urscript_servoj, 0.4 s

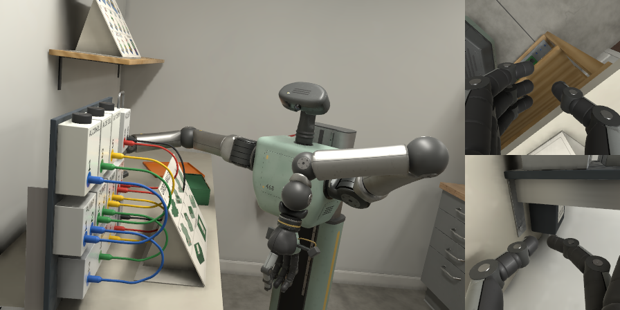R joints 101 99 -107 91 -25 44 62, 552 -518 953, 70 62 -35, 22 28 94, 9, tips 0 -14 145, 23 99 132, 0 13 146, -23 101 131. L joints 135 46 -126 127 -68 13 -14, 473 230 920, 19 0 -98, 98 0 19, 20, tips 0 20 145, 23 -18 146, 0 -18 146, -23 -18 147. Torso joints 607. Base. Camera 1320 755 1451, -75 -63 -21, -66 74 13
servoj([1.7643, 1.7280, -1.8725, 1.5841, -0.4361, 0.7762, 1.0813]) # right
rq_move(237) # right
set_thumb([0.000, -0.014, 0.145]) # right
set_index([0.023, 0.099, 0.132]) # right
set_middle([0.000, 0.013, 0.146]) # right
set_ring([-0.023, 0.101, 0.131]) # right
servoj([2.3573, 0.7986, -2.2000, 2.2169, -1.1890, 0.2186, -0.2421]) # left
rq_move(214) # left
set_thumb([0.000, 0.020, 0.145]) # left
set_index([0.023, -0.018, 0.146]) # left
set_middle([0.000, -0.018, 0.146]) # left
set_ring([-0.023, -0.018, 0.147]) # left
set_torso([0.607])
set_base([0.000, 0.000, 0.0000])

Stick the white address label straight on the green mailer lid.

servoj([1.6911, 1.4963, -1.9329, 1.4117, -0.2560, 0.7811, 1.2203]) # right
rq_move(255) # right
set_thumb([0.000, -0.006, 0.145]) # right
set_index([0.023, 0.102, 0.129]) # right
set_middle([0.000, 0.005, 0.147]) # right
set_ring([-0.023, 0.102, 0.129]) # right
servoj([2.3588, 0.8004, -2.1997, 2.2204, -1.1895, 0.2183, -0.2405]) # left
set_thumb([0.000, 0.020, 0.146]) # left
set_middle([0.000, -0.017, 0.146]) # left
set_base([0.000, 0.000, 0.0001])
